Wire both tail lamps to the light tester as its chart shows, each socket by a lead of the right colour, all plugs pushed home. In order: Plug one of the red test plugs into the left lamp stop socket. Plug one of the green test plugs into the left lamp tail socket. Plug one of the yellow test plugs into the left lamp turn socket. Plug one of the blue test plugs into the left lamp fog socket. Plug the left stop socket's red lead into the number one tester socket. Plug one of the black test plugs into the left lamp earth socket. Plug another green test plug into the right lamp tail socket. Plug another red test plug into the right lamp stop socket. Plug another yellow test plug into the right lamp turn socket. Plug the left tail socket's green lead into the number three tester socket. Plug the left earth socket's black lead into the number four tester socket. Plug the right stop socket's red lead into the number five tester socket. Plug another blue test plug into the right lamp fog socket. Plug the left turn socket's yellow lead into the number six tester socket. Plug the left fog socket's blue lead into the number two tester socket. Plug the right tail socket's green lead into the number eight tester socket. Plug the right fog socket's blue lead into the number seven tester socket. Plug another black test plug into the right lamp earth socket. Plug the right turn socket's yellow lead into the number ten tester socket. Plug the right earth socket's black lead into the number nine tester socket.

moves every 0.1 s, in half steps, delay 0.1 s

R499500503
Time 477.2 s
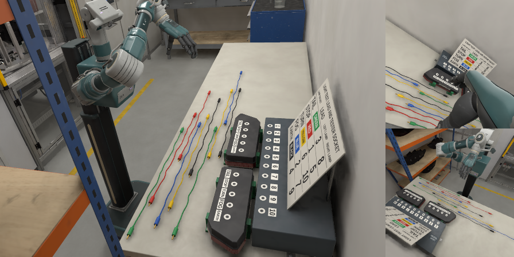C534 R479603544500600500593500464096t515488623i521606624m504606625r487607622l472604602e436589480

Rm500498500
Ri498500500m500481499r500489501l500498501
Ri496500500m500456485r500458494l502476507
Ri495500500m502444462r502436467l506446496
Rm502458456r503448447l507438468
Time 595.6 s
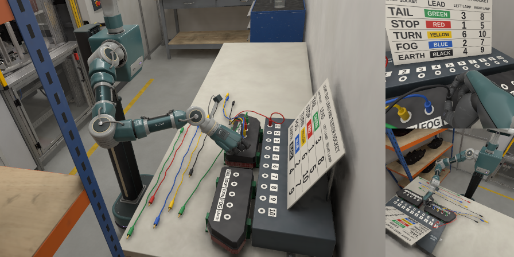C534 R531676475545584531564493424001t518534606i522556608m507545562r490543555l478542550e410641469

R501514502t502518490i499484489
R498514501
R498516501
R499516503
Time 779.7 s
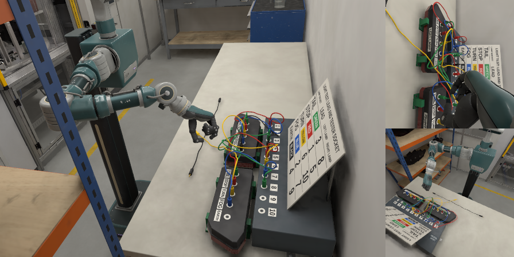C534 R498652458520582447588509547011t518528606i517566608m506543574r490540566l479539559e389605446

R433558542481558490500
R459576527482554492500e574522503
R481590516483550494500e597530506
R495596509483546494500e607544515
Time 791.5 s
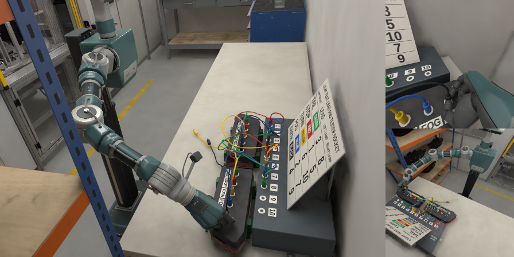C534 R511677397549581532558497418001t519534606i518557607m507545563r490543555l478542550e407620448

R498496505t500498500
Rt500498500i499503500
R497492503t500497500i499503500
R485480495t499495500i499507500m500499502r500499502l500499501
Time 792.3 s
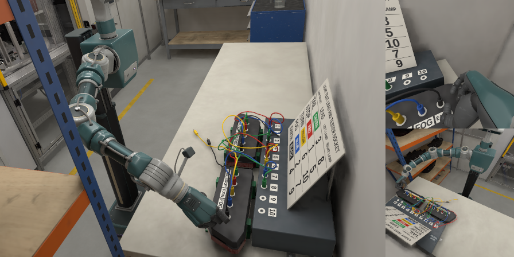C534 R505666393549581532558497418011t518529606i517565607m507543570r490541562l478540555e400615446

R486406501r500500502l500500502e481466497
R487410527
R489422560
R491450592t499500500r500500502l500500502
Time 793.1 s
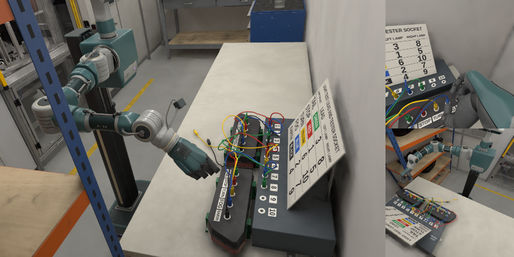C534 R502645419549581531558496418011t517528606i517566608m507544574r490541565l478540559e384607446

R498490615r500499501
R499494574
hold
R500500504
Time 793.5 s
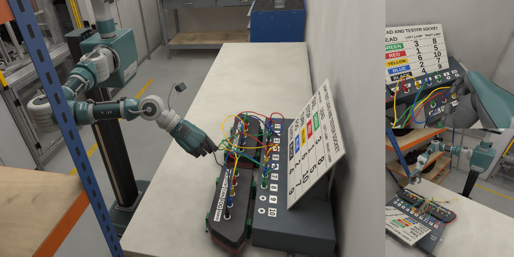C534 R503643438549581531558497418011t517528606i517566608m507544574r490540566l479539560e380606447

hold
R499498503500500500500
B502495500
B506486500
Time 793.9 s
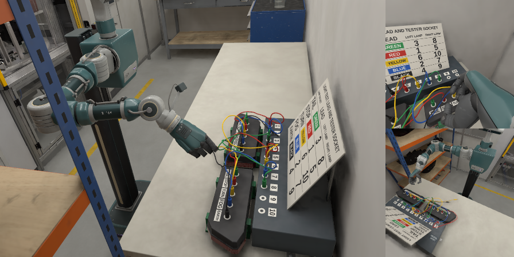C534 R503643438549581532558497418011t517528606i517566608m507544574r490540566l479539560e380606447

R498500501 B511475500
B514466500
B516461500
B516460500
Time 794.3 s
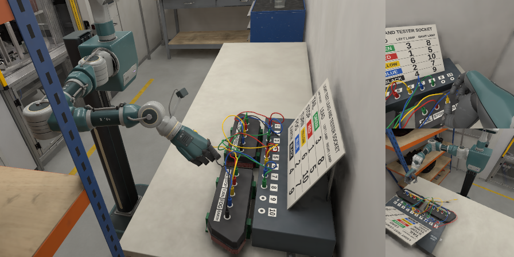C534 R504643423549581532558497418011t517528606i517566608m507544574r490540566l479539560e382606432

B516462500
B514466500
B511474500
B507484500
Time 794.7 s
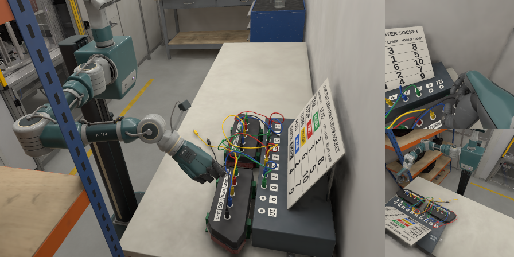C534 R506643409549581532558497418011t517528606i517566608m507544574r490540566l479539560e384606419

hold
hold
hold
hold
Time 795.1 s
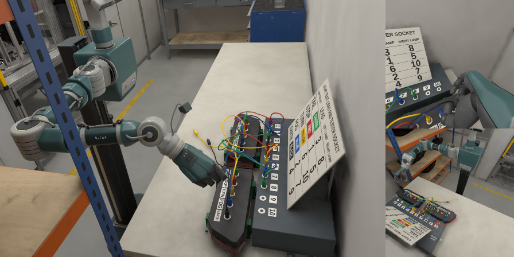C534 R507642407549581532558497419011t517528606i517566608m507544574r490540566l479539560e384606415

hold
hold
hold
hold
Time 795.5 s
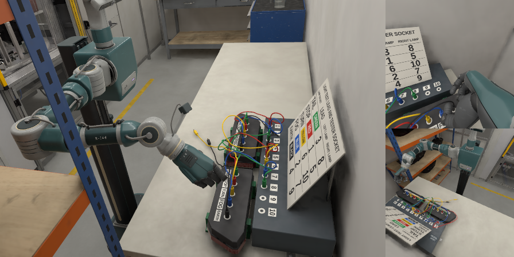C534 R507643406549581532558497419011t517528606i517566608m507544574r490540566l479539560e384606415

R491496553498486501500
R484496601498470501500
R479508627498464501500
R479522627498464501500
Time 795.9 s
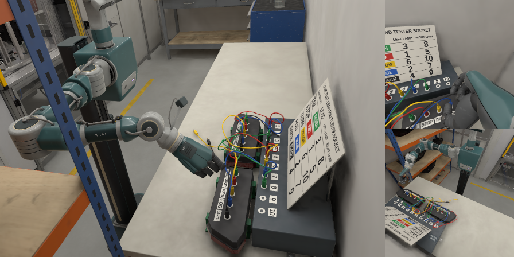C534 R505643420544582537568497427011t517528606i517566608m507544574r490540566l479539560e383606415

R481530626499464503500
R483532625501464502500
R482532628501464502500
R480532628498464501500
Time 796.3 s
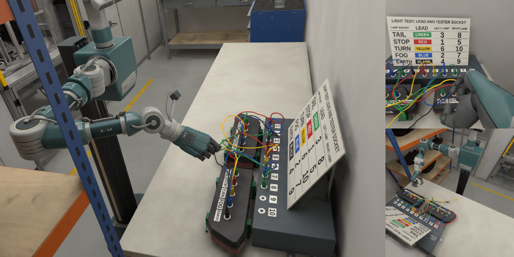C534 R501650446532582547585497447011t517528606i517566608m507544574r490540566l479539560e383606415

R479532627498464501500
R481532626499466503500
R481532626499466503500e552514496
R482532628499464503500e564512498
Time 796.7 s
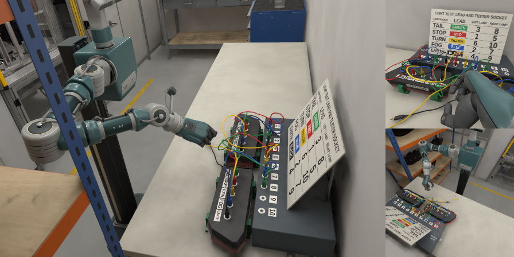C534 R496658476516584552596498473011t517528606i517566608m507544574r490540566l479539560e393610414

R482530628498464501500
R482532628498466501500
R479532627500466500500
R479534627501464502500
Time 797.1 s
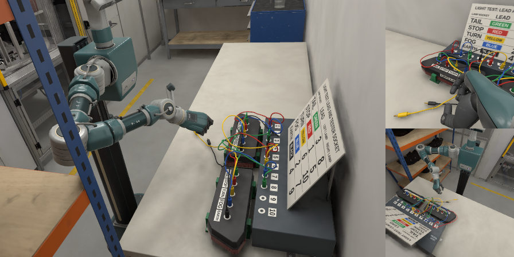C534 R492664500504584554600498496011t517528606i517566608m507544574r490540566l479539560e406614415

R482538621499464503500
R484546612498464501500
R488564584498466501500e569536533
R492580550498470501500e547526526
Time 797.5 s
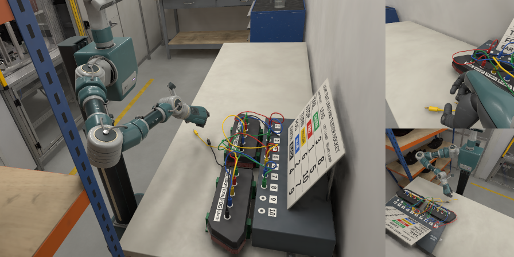C534 R488673524489585552597499523011t517528606i517566608m507544574r490540566l479539560e426623421

R496586521500480500500e524524518
R499576507500488500500
R498546501
hold
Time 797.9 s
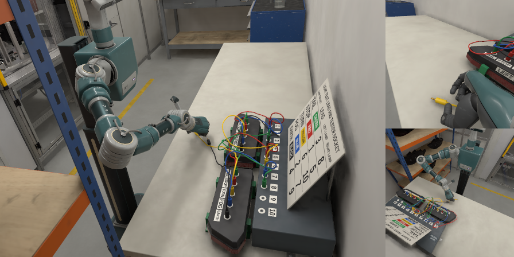C534 R487690528481585549593500536011t517528606i517566608m507544574r490540566l479539560e433629426

hold
hold
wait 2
R501500502
R500502500
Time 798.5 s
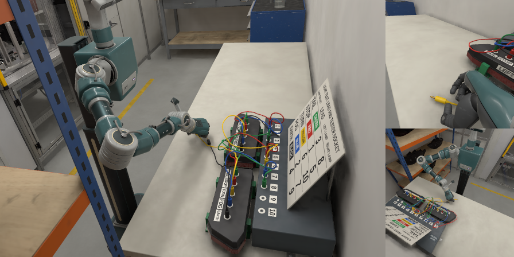C534 R488690528481585549593500536011t517528606i517566608m507544574r490540566l479539560e433629426

hold
hold
hold
R493512520500498500500t500501500i500499500
R487526533t501504499i501496499m500500499r500500499l500500499
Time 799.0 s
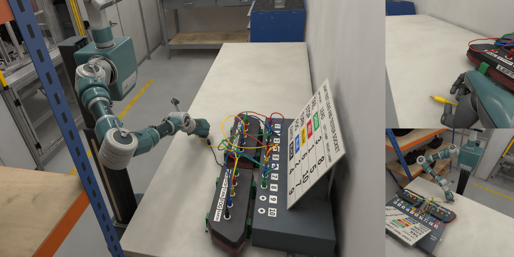C534 R488691528481585549593500536011t517528606i517566608m507544574r490540566l479539560e434630426

R487534531500498500500t500501500i500499500m500500501r499500500l500501500
R492530518t501504499i501497499m500500499r500500499l500500499
R496518510t500499501i500501501m500500501r500500501l500500501
hold
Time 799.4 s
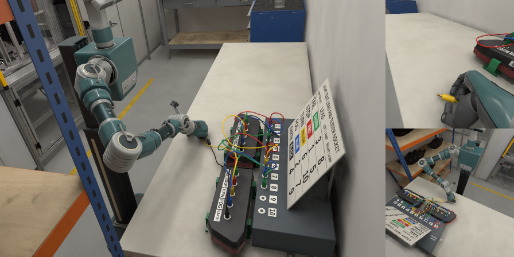C534 R486697533480585549593500537006t518532606i518563607m507544573r490540565l479539559e435636429

Ri499501501
Ri499501501
R498504501t500502501i500498501
R498504501t500504500i501496501
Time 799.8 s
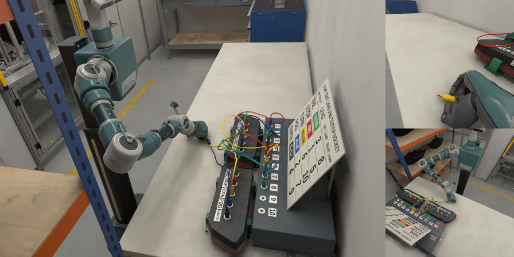C534 R486697534481585549593500537007t518531606i518563607m507543574r490540566l479539560e435636429

hold
Rt499504500i500495500
Ri500495500
Rt500501498i500497498r500500499l500500499
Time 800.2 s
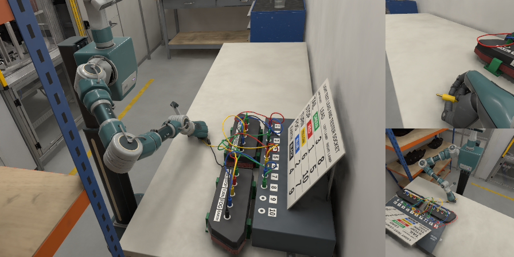C534 R486697534481585549593500537002t518534606i519559608m507544574r490540566l479539560e435636429

Rt501509494i502490494m500500497r500500497l500500498
Rt501516490i503484490l501500497
Rt502518490i504484490m500500497r500500497
Rt502517491i503484491m500500497r500500497l501501497
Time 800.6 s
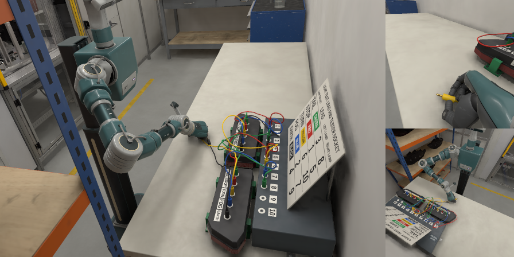C534 R486697534481585549593500537000t518535605i519557607m507544572r490540564l479539558e435636429

Rm500500497r500500497
Rm500500497r500500497l500500498
Rm500500497r500500497l500500498
hold
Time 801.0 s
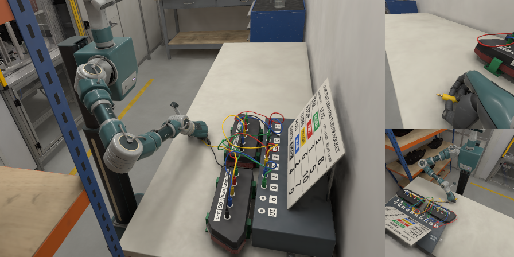C534 R486697533481585549593500537000t518535605i519556607m507544568r490540560l479540554e435636429

Rt502517490m500500497r500501497l500501498
R496492501
R496478501m500500497l500501498
R499464503t502516491i503485491m500501498r500501498
R499462503t501511494i502489494m500501498l500501498
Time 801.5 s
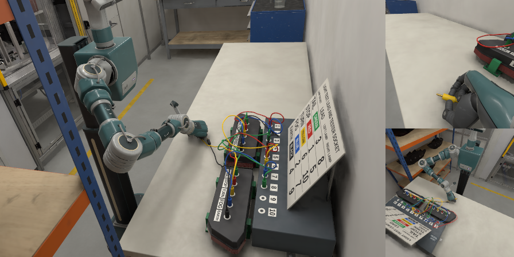C534 R485694533480585549593500537000t518536605i519557607m507544564r490541557l478541552e435634428

R499474503t501508497i502492497
Rm500501499r499502499
Ri502492496
hold
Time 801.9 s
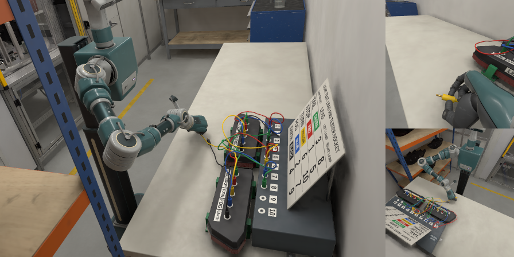C534 R485690533481585549593500537001t518535606i520557608m507545562r490542556l478542550e435633428

hold
R495482476494498496500
R492452436487496490500
R487440402481494486500t501509495i500490494e434414449
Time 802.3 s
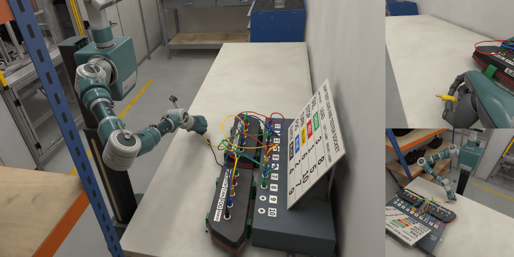C534 R485689532481586548593500537001t518535606i520557608m507545562r490543555l478542550e434631427

R485448387479494485500e415416450
R488458384479494485500t502511494i502489493e404430459
R488462384480494487500t502513493i503487492
R490462383480494487500t502514492i503486491
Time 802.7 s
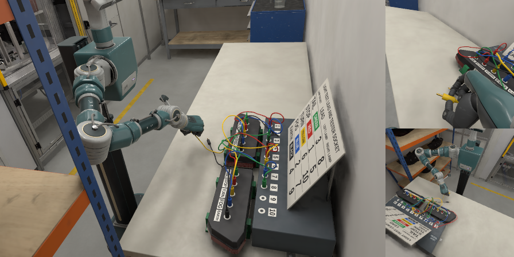C534 R483678508490593535591495541001t518535606i518557608m507545562r490543555l478542550e417615417

R488464382480494487500t502516491i503484490
R488464382480494487500t503518490i504483489
R490462383479494485500
R490462383479494485500
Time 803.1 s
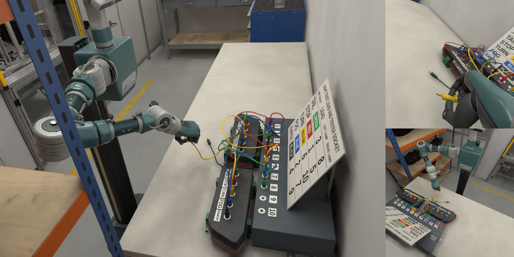C534 R481670481498598520589492545000t518536605i519557608m507545562r490543555l478542550e395608414

R489464382479494485500t502517490
R494464382479494485500t502515492i503485490
R498464382477494485500t501511495i502489493
R508462385477494485500t501508496i502491495
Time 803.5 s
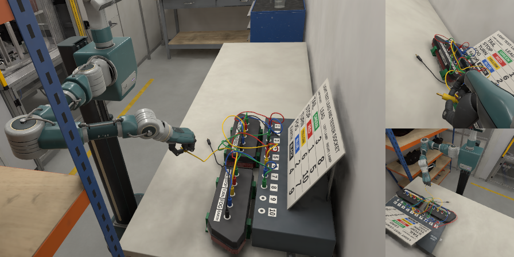C534 R480663455509599506586489550000t518536605i519557608m507545562r490543555l478542550e378606416

R520460387476494484500t501507497i501492496
R537458393476494482500t501508497
R553458399474494482500
R570460410474494482500t502509496i502491495
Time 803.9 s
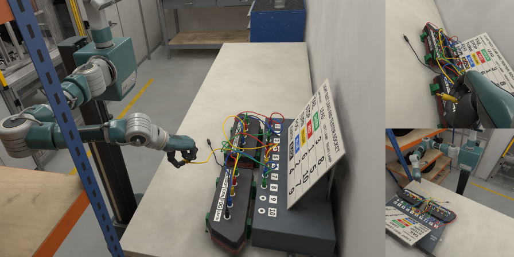C534 R484654430521597490582488555001t517535606i518557608m507545562r490543555l478542550e374606417

R585460421476494482500t502511494i502489493
R596462434476494484500t502513493i503487492
R603462446476496484500t502515492i503486491
R608466453476496484500t502516491i503485490
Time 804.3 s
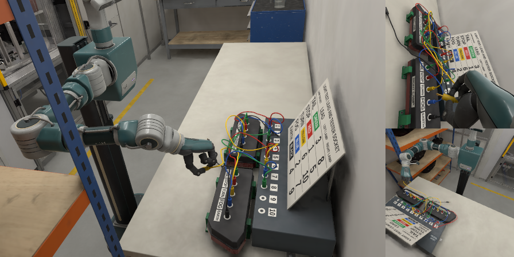C534 R505645409535590473578489562001t518535606i518556608m507545562r490543555l478542550e392605414

R612466457478496483500t503518490i504483489
R613472459478496483500
R611482460476494482500
R586516468476494482500
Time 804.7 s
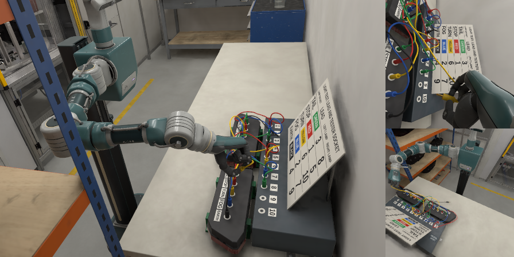C534 R530638399546580461574490566000t517535605i519556608m507545562r490543555l478542550e413606416

R551560482476496484500e537502507
R519590494479496485500
R502596499481496486500
R495594504487498490500
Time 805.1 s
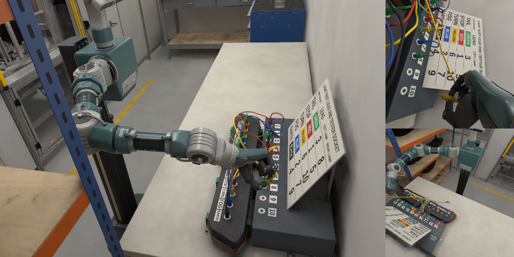C534 R540648395555569452571492570000t517535605i519556607m507545562r490543555l478542550e418608417

R497574503491500493500t502516492i503485491
R499546507t501512495i502489494
R498520505t501508497i502492496
hold
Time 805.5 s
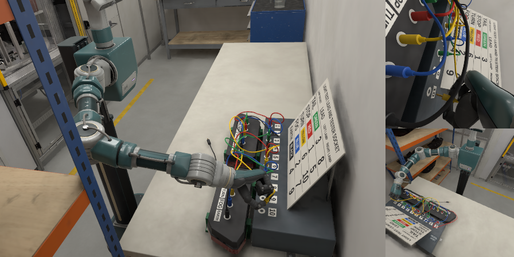C534 R540665394558563448570493571001t517535606i518556608m507545562r490543555l478542550e417616417

Rt502509496i502491495
hold
hold
R500496504
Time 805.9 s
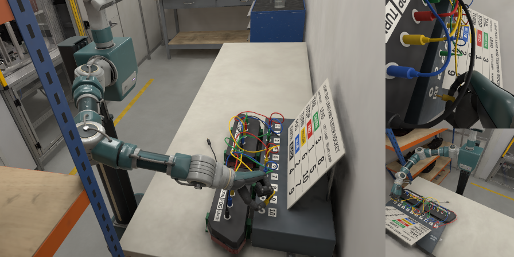C534 R540665394558563448570493571001t517535606i520557608m507545562r490543555l478542550e417616417

R499494507
hold
hold
hold
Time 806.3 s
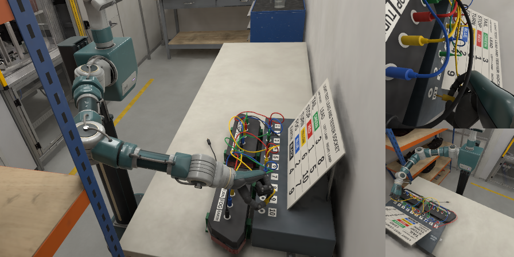C534 R540665395558563449570493571001t517535606i519557608m507545562r490543555l478542550e417616417

hold
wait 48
R500500506501496493500
R500504506501494487500
R500506504502494484500t502510495
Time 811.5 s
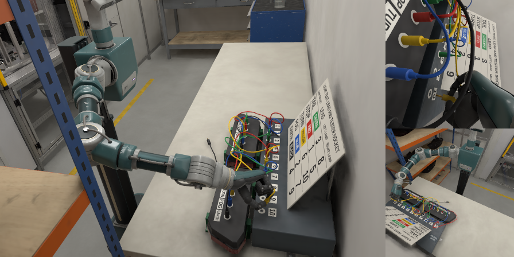C534 R540665395561561450568491573001t517535606i519557608m507545562r490543555l478542550e417617417

R499504503502496482500t502509496
R497502503
hold
hold
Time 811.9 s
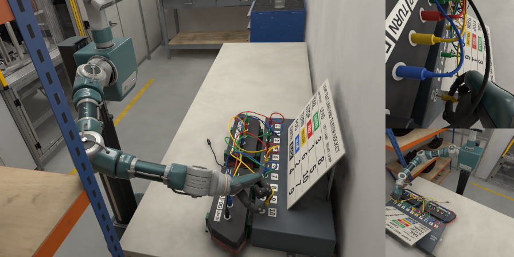C534 R540666395568556452566484574001t517535606i519556608m507545562r490543555l478542550e414625418

hold
hold
hold
R499500503500494500500
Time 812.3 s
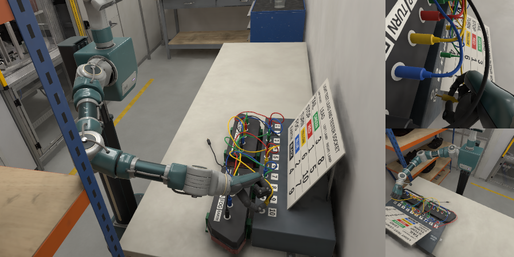C534 R540666395568556452566484574001t517535606i519556608m507545562r490543555l478542550e414625418

R497502503498490501500
R497506503498492501500
R495506504
R496506506
